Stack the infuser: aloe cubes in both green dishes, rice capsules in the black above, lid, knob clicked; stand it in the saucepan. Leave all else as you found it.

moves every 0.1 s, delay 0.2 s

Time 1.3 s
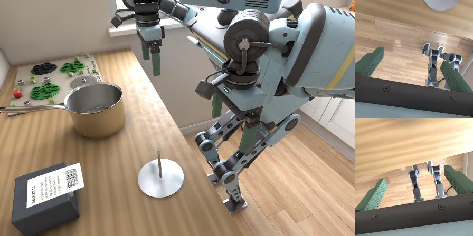C540 R479582412500600500465500594110e466542487 L529589342501600500464500593110e603544323

hold
R500498500 L500498500
R501492500e496504497 L500492500e502491502
R501485500e495503495 L501485500e503481503
R500479500e496497495 L500480500e503475504
R500475500500500501500e499492495 L500475501500500501500e502473505
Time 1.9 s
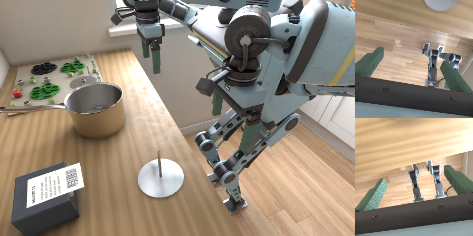C540 R479579412500600499465501594110e465542486 L530586342501600500464500593110e603542323

R500474500e501488496 L500474501e502473505
R501475500e502486497 L500475500e502474504
R501478500e502485498 L500478499e501475503
R500479500e502484499 L500479500e501475503
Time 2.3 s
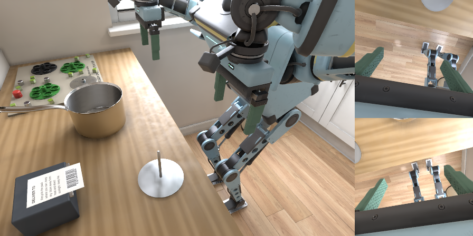C540 R479568413499600499465500594110e465539484 L530575343500600500464500593110e605531326

R499479500e502484500 L501479500e501475503
R500477500e503483499 L501477500e501474504
R500480500e503484500 L500479500e501475503
R500480500e503484500 L499480500e501474503
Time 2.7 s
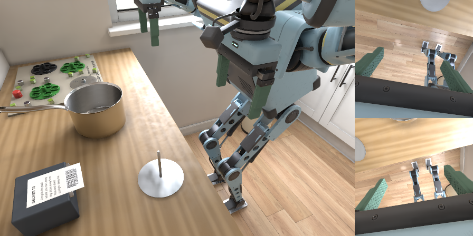C540 R479558413499600499465500594110e466532483 L530566342500600500464500593110e605520327

R500481500e504484500 L499481500e500473503
R500485499e503486500 L500485500e500474502
R499492499500500499500e502492500 L500491500500500499500e499479501
R499499499 L499499499
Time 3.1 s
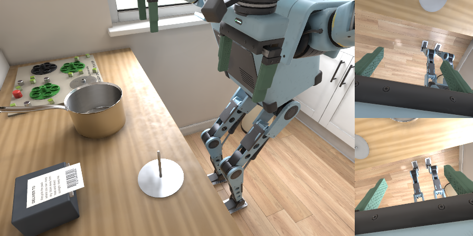C540 R479549413499600499465500594110e467524483 L530557342500600500464500593110e606508328

R498503500
hold
hold
hold
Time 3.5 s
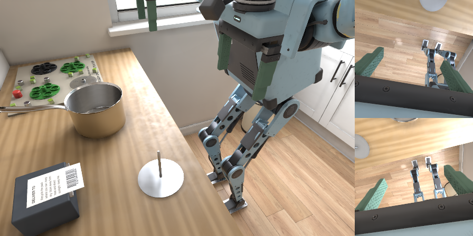C540 R478549412500600500465500594110e468523483 L529556342501600501464500593110e605503328

B501500501
B507500509
B518499523
B530499539
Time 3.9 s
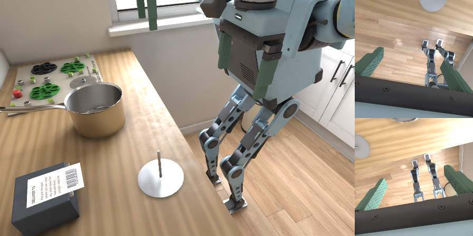C540 R479548412500600499464500593110e467523483 L530556342501600500463500593110e605503329

B540500551
R497501498 B547500560
L499500499 B552501567
B554501571
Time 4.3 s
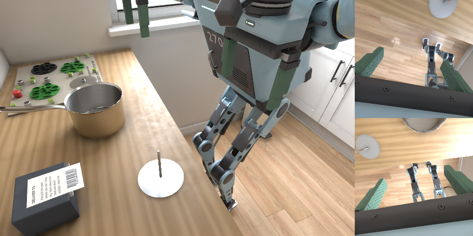C540 R472548395500600499453501588110e455523467 L532556332500600500452500588110e608503328

B554501570
B550501564
B543500556
B534500545
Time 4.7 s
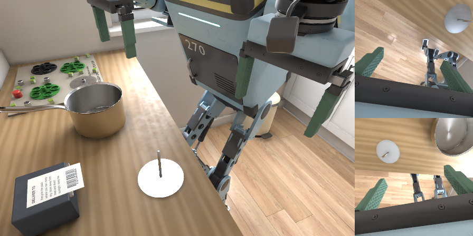C540 R466548364500600500435500576110e434522431 L538556315500600501434500575110e614503328

B524500533
B513500517
hold
hold
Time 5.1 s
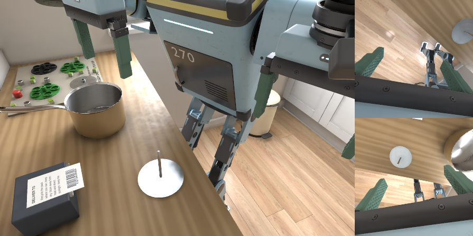C540 R466549345500600500426500567110e425522405 L543556306500600501425500566110e617503329

hold
hold
hold
R496502505500501500500e494496506
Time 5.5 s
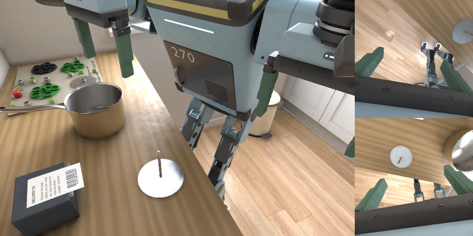C540 R467548346500600499426500567110e425522404 L544555307500600501425500566110e617503329

R491503513500503501500e488489516 Le500498501
R483505525499506502500e479482530
R476508535499509502500e474479541
R471508542499511503500e471486546
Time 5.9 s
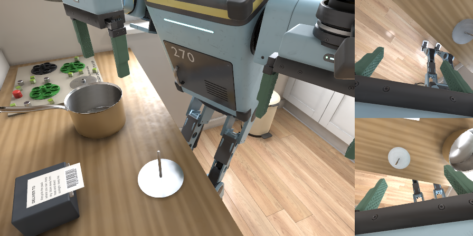C540 R464550350499600499428500569110e422520407 L544556306500600501425500566110e617502329

R469509545499511503500e470498546
R469510545499511503500e473504544
R469511545500511503500e475507546
R469511545500511503500e477509549
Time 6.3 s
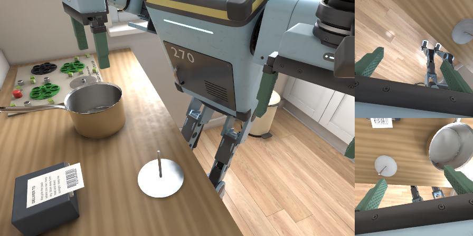C540 R451554368494600497440499580110e410515426 L544555307500600501425500566110e617502329

R468510546500511503500e481510550
R468510546500512503500e485512550
R469510546499512503500e488514554
R469510545499511504500e492515554
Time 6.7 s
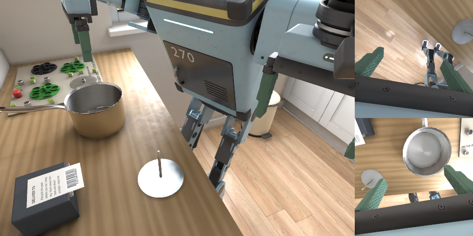C540 R438559389490599498455497589110e400519448 L544556307500600501425500566110e617502329

R469510546500511504500e496517554
R469510545500511503500e501517555
R469511546500511503500
R469510545499511503500
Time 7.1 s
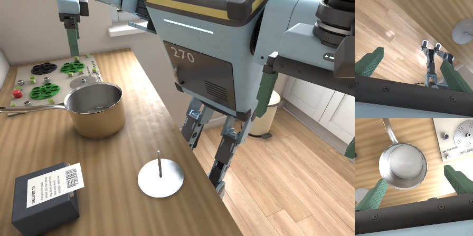C540 R424563409484599499472497596110e396526472 L544556307500600501425500566110e617502329

R469510546499511503500
R469510546500512504500
R469510545500512504500
R469510546499511503500
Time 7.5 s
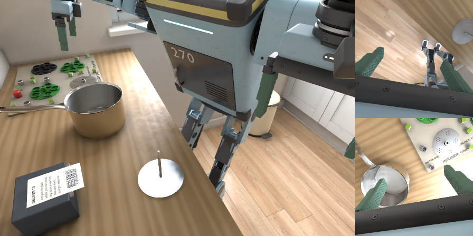C540 R410568429480598500489498599110e400536497 L544556307500600501425500566110e617503329

R469510546499511503500
R471509543500511504500
R474508538500509503500
R481506527500507502500
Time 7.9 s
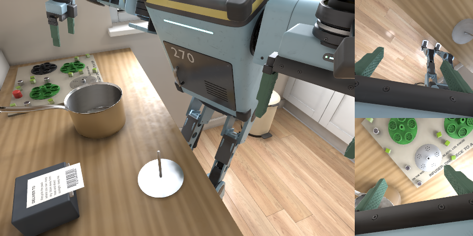C540 R397573450475597503506499600110e412547518 L544556307500600501425500566110e617503329

R488504517500504502500
R494501507500502501500
hold
R500500499
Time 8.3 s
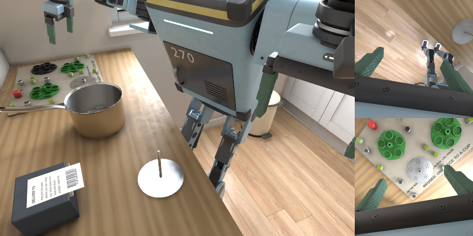C540 R390575461473596504515500599110e421551527 L544556307500600501425500566110e617502329

hold
hold
hold
R501500500
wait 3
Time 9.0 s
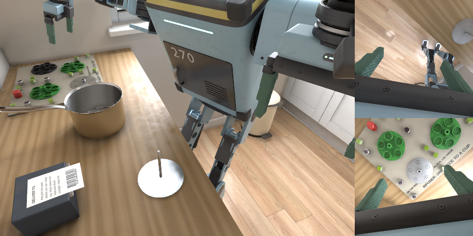C540 R390575461473596505515500599110e421551527 L544556307500600501425500566110e617502329

R502505503500500499460
R504512507499499498460
R506522514499498496460
R509531520500498494460e529501522
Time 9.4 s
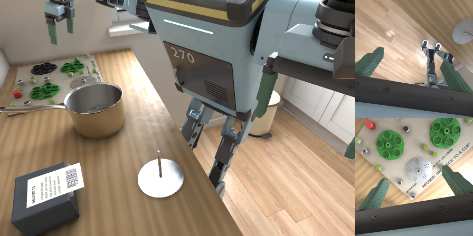C540 R390576461474596505515499599103e422552528 L544556306500600501425500566110e617502329

R511537525500497492460
R512541527499497491500
R513543528499497491500
R513542527499497492500e532506514
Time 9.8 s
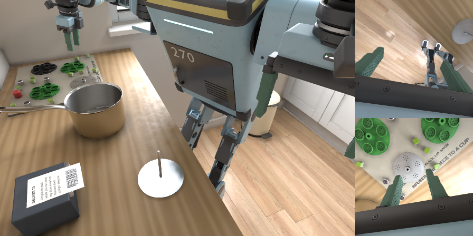C540 R394591471484599503511499599038e433553536 L544556307500600501425500566110e617502329

R511538525499497492500e527507511
R510533522499497493500
R507524516500498495500
R505515509500499497500
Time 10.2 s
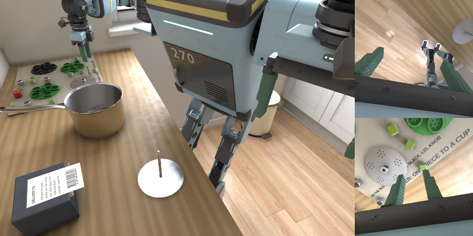C540 R400609482496600501506500600034e447555542 L544556307500600501425500566110e617503329

R502507504
hold
hold
R500503500500500500497
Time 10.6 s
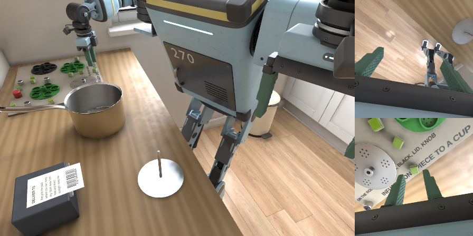C540 R401615486500600500505500600034e451554544 L544556307500600501425500566110e617503329

R500508500
R500514501500500500497
R500518501e499503500
R500516501500500500497e499503500
R500510500e500503500
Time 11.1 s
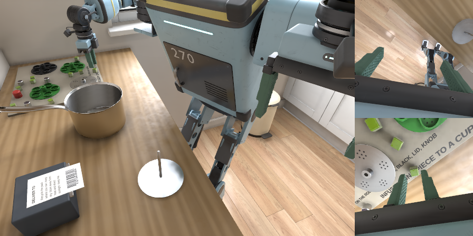C540 R401618486500600500505500600028e451554544 L544556307500600501425500566110e617503329

R501505500500500500497e501503500
R500501500
R500500500500500500497
R500500500
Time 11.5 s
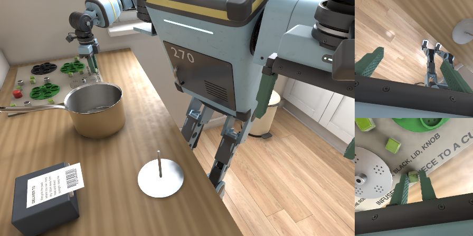C540 R401623486500600500505500600022e451556543 L544556307500600501425500566110e617502329

R500500500500500500497
hold
hold
R500495500
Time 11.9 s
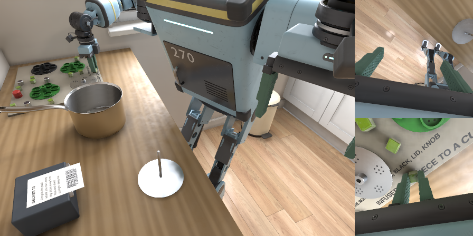C540 R401623486500600500505500600017e451556543 L544556307500600501425500566110e617502329

R499488501500501500497
R493481503500505500496
R486477507500510500509
R474484514500514500500e492501497
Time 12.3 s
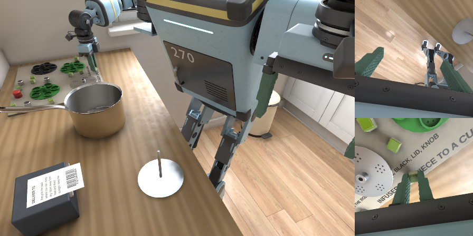C540 R401621486500600500505500600016e451555544 L544556307500600501425500566110e617502329

R465495520500516500500e489503496
R464501521500515500500e487502495
R468501518501512501500e487500495
R477500512501509501500e490501496
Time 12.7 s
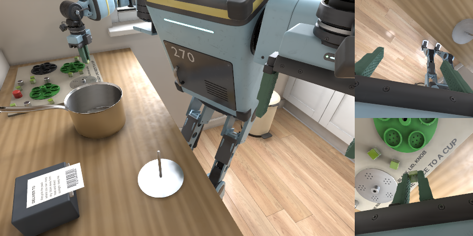C540 R391614492500600500525500597016e448555543 L544556306500600501425500566110e617502329

R487500508500505500500e493500497
R494500504500502500500
hold
R500501500
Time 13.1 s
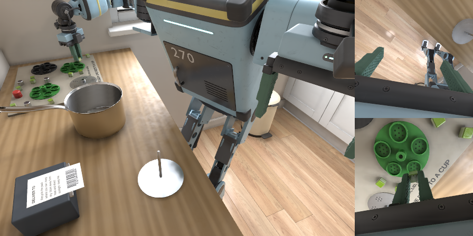C540 R380614498500600500538500592016e444555541 L544556306500600501425500566110e617502329

hold
hold
R500503500
R500507500
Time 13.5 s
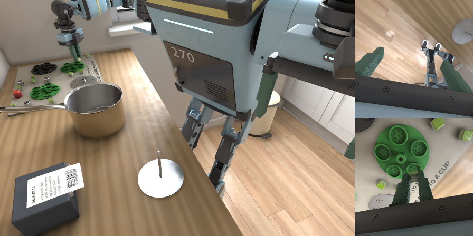C540 R380615498500600500539500592016e444555541 L544556307500600501425500566110e617502329

R500513500
R500517500
R500514500
R500509500500500500510
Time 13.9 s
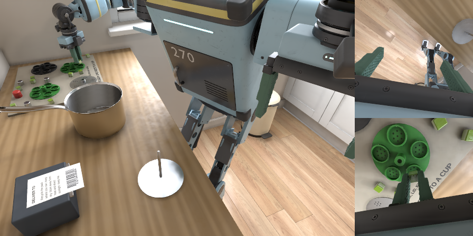C540 R380619498500600500539500592016e443555541 L544556307500600501425500566110e617502329

R500504500500500500509
hold
hold
hold
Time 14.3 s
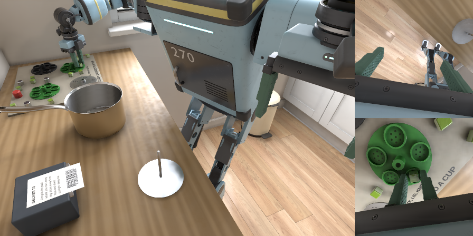C540 R380622498500600500539500592025e443555540 L544556307500600501425500566110e617502329

hold
R501495500
R501489499500501500500e503504501
R502484495500507500500
R503482489500513501500
R506487482500515500500
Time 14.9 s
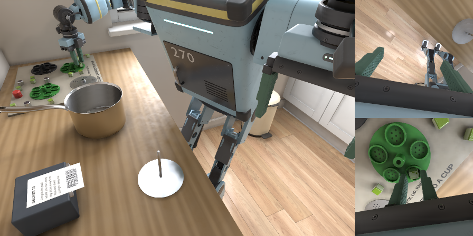C540 R380619498500600500540500591025e443555541 L544556307500600501425500566110e617502329

R508495478500516500509
R508499476500516500500
R508501476500516500500e491502496
R507501481500513500500
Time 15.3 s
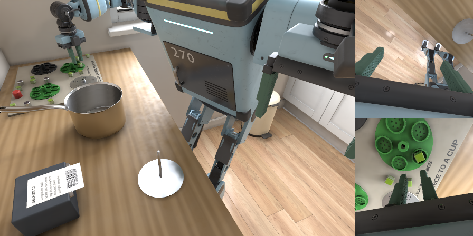C540 R383614490500600500561500579032e442555540 L544556306500600501425500566110e617502329

R505501487500509500500
R503501493
hold
hold
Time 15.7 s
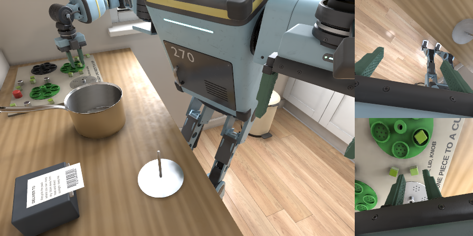C540 R386615482500600501573500568034e438555538 L544556306500600501425500566110e617502329

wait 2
R500503500500500500497
R500508500500500500496
R500514500
R500518500500499500497
